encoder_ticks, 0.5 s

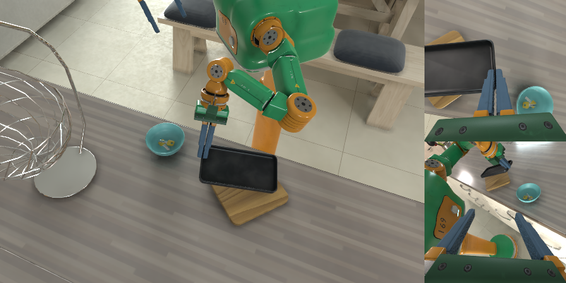R joints 76 50 -36 106 -51 90 -2, 295 -54 283, -15 80 -58, 90 -13 -41, 80. L joints 50 76 -37 135 65 -108 -67, 340 318 123, 34 31 -89, 88 -43 19, 3. Torso joints 849. Camera 507 788 829, -23 -56 -80, -92 38 0
2908,2611,1637,3256,1470,3074,2025,80,2614,2915,1631,3584,2784,822,1285,3,849

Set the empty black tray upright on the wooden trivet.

2907,2612,1638,3258,1471,3073,2025,80,2516,2829,1462,3597,2529,750,1340,0,849
